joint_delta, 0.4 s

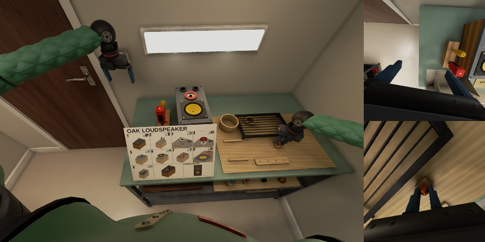R joints 65 71 -96 104 74 -64 -123, 644 -505 46, 0 0 -100, -34 -94 0, 22. L joints 71 65 -68 112 84 -97 45, 705 390 356, 0 0 -100, 0 -100 0, 110. Torso joints 828. Base. Camera 138 9 782, 62 8 -78, 13 -99 0

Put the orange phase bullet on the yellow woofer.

R505506505509503491501478 L500500500501500500500500 B500500500
